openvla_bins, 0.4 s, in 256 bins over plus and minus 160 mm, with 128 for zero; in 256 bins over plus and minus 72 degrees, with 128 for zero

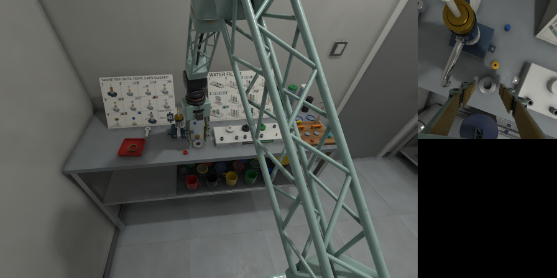R -60 -1 987, 0 73 69, 94 -23 25, 75. Camera 737, 0 -72 -69

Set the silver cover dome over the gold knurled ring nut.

128 128 129 129 127 128 108
